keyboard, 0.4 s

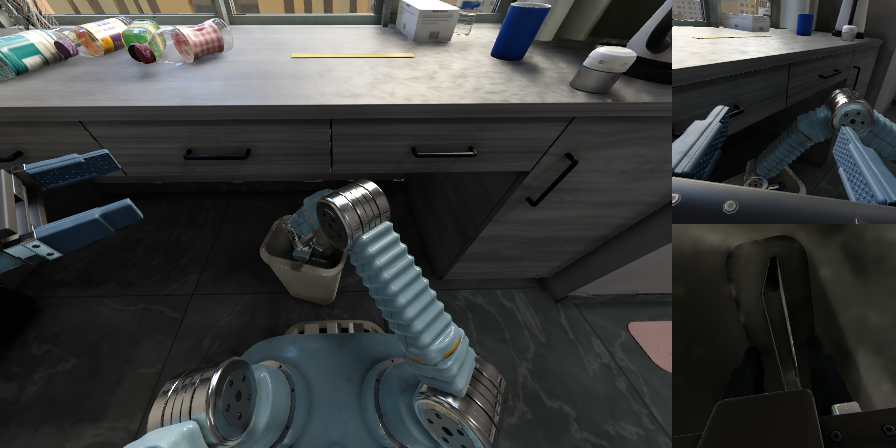R -99 738 430, 5 100 2, 26 -3 97, 41. L -271 180 210, 76 7 65, 64 11 -76, 94. Camera 925, 0 77 64, 100 0 0

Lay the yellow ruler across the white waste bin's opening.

R> d6 r19 s1 i1 j1 z4
